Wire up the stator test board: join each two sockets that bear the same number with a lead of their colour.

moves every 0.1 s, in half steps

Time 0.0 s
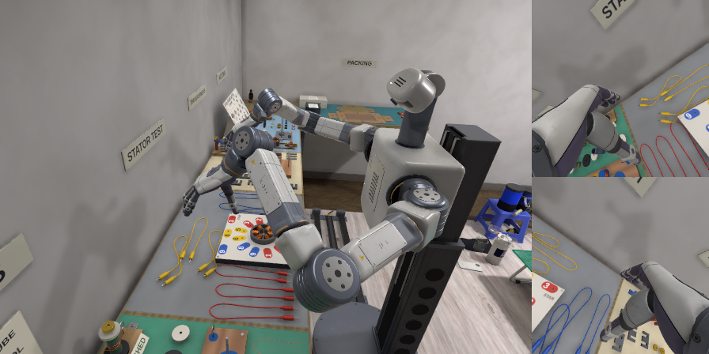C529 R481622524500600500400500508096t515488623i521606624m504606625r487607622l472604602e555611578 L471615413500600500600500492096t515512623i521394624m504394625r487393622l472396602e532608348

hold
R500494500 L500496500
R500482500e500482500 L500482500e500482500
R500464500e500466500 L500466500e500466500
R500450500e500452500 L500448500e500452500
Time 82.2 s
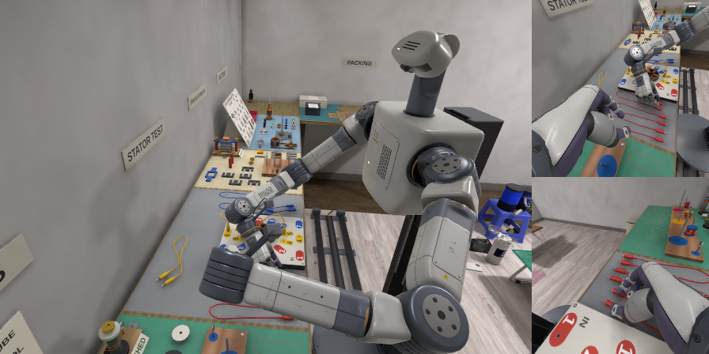C529 R517679424561579501502500400008t515530625i515564626m506543574r490540566l479539559e536640511 L497630371541587529558500419008t515470625i515437625m506457574r490460566l478461560e568608329

R512530499
R504518497
R501510496t500501500i501494500
R500506500
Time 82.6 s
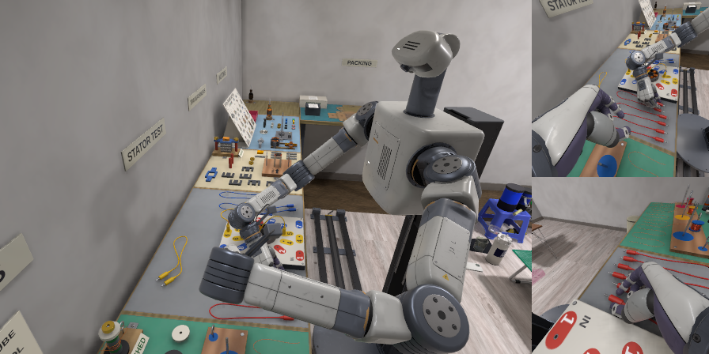C529 R520684424561579501502500400006t516531625i516562626m506543574r490540566l479539559e538642511 L497630371541587529558500419008t515470625i515437625m506457574r490460566l478461560e568608329

R501506504500502500500i500493500
R501506506i500494500
Rt499504499i500495498
Rt500511497i502490496m500500498r500500498l500500498
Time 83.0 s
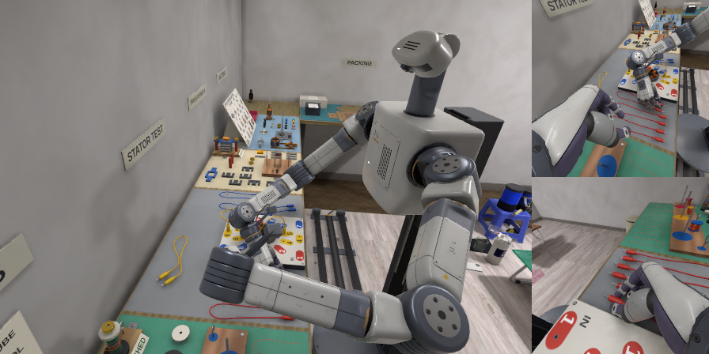C529 R520684424561579500501500400003t516532625i516557627m506543574r490540566l479539559e538642511 L497630371541587529558500419008t515470625i515437625m506457574r490460566l478461560e568608329

Rt501517495i503484493m500500497r500500497
Rt501518494i503484493l501500497
R500494502i503483493m500500497r500500497
R500476502499498504500t500517494m501500497r500500497l501501497e490490512
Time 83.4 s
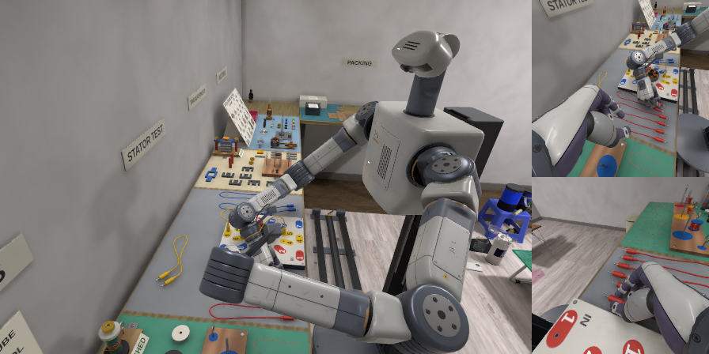C529 R520684425561579501501500400000t516535624i516556625m506544571r490540562l479539557e538642512 L497630371541587529558500419008t515470625i515437625m506457574r490460566l478461560e568608329

R500446502494492511500t500514495i502485494m501500497
R501420504489486525500t501509498i501490497m500500497r500500497l500500498
R502400510483478536500t502507498i500492497m500500497l500500498
R503380514479474547500t503507498m500500497r499501497l500500498
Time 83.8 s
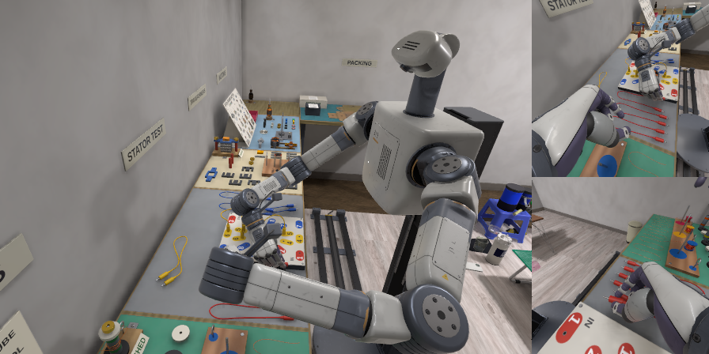C529 R520670425549587500510495401001t514534624i516556626m506544567r491540559l479540554e535639517 L497630371541587529558500419008t515470625i515437625m506457574r490460566l478461560e568608329

R498374527478470552500t503509498i502491497m500500497l500501498
R488382550477470554500t503511497i502490497
R476410579477468554500t502513496i502488496m500501498r500501499l500501499
R465444606477468554500t502514495i502486494l500501499
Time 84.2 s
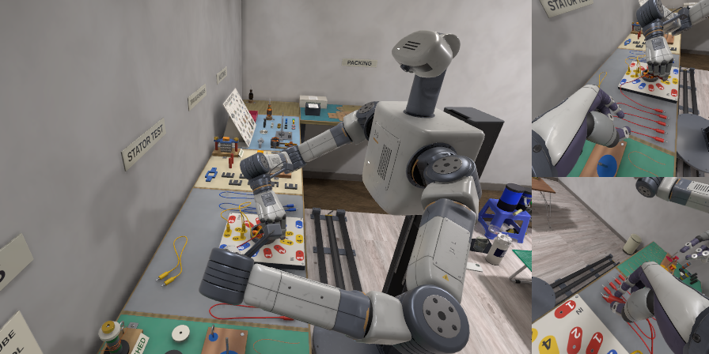C529 R516648434515599492533487406001t516534624i517556626m507544564r490541557l478541552e531631528 L497630371541587529558500419008t515470625i515437625m506457574r490460566l478461560e568608329

R460472619476468552500t501516495i502484494r500501499
R455486626476470552500t502517494i503483493r500501499
R455492626476470552500m500500499
R455492628477470554500t502514495i502485494r500501499
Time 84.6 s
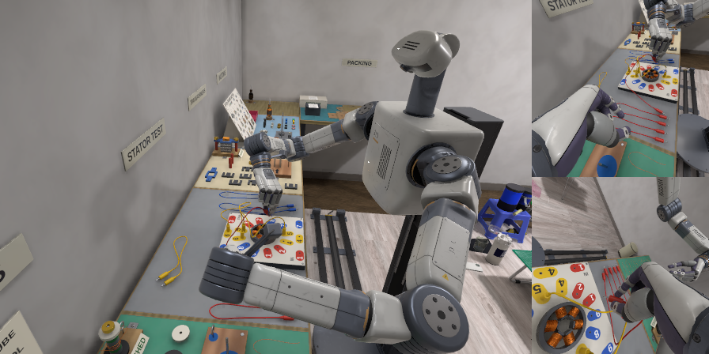C529 R507644457482595476556489418000t515535624i517556626m507545563r490542556l478542551e539629550 L497630371541587529558500419008t515470625i515437625m506457574r490460566l478461560e568608329

R455502624479468554500t502512496i501487495
R454520620479468554500t502510497i501489496
R458552601477468556500t502513496i502487495e582502570
R469592566477470556500t502508498i501492497
